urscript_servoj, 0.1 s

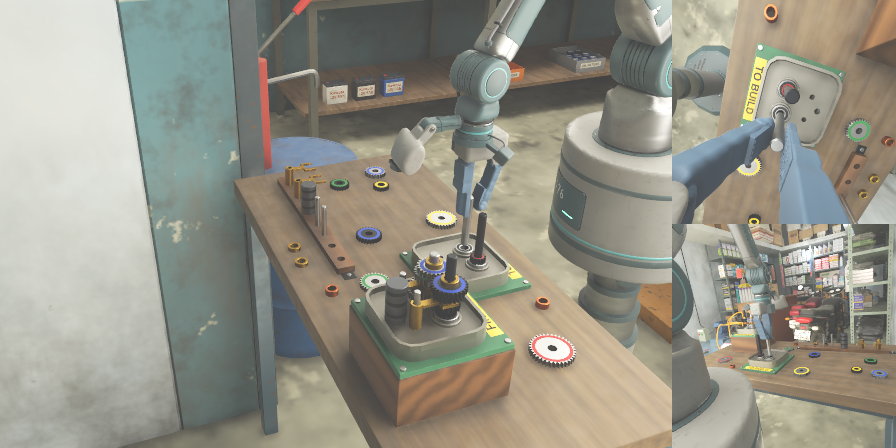R joints -25 28 118 0 34 102, 461 202 927, 1 1 -100, 97 23 1, 14. Torso joints 196. Base. Camera 846 1301 1567, -11 -85 -51, -99 13 0
servoj([-0.4368, 0.4866, 2.0510, 0.0039, 0.5913, 1.7745])
rq_move(216)
set_torso([0.196])
set_base([0.000, 0.000, 0.0000])

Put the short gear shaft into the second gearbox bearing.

servoj([-0.4394, 0.4968, 2.0536, 0.0064, 0.5785, 1.7748])
rq_move(255)
